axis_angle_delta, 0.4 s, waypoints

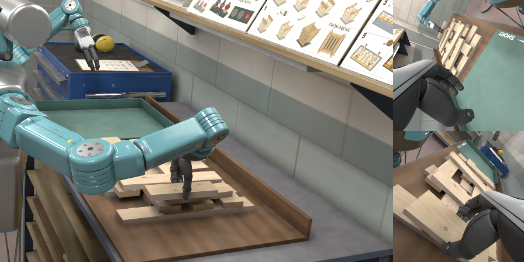R 479 -400 96, 0 0 -100, 7 100 0, 51, tips 15 13 125, 21 80 125, 4 80 125. L 478 444 215, 34 0 -94, 0 100 0, 40, tips 15 -19 124, 21 -74 125, 4 -75 125. Base. Camera -123 -1660 696, 42 85 -31, 90 -42 10

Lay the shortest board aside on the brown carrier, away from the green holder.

right position: -2.6 -8.1 -1.0; rotation: -0.02 0.02 -1.00 3.3; gripper: 3.6; thumb: 0.3 4.0 -1.2; index: 0.0 -2.7 -0.6; middle: 0.0 -1.5 -0.4
left position: 0.0 0.0 0.0; rotation: 0.91 0.33 0.26 0.1; gripper: 4.0; thumb: 0.0 0.0 0.0; index: 0.0 0.0 0.0; middle: 0.0 0.0 0.0
base: 0.0 0.0 0.0
